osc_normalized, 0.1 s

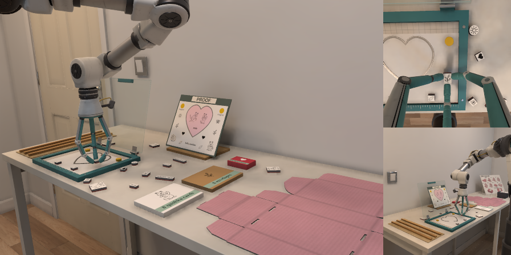R 255 -329 38, 0 0 -100, -98 -18 0, 17, tips 0 -15 200, 14 8 200, -12 7 200. Base. Camera -866 -535 394, 97 -10 -23, -11 -99 -4

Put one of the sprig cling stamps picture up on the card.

[0.001, -0.002, -0.028, 0.000, 0.000, 0.000, 0.98, 0.000, 0.000, 0.000, 0.000, 0.000, 0.000, 0.000, 0.000, 0.000, 0.000, 0.000, 0.000]
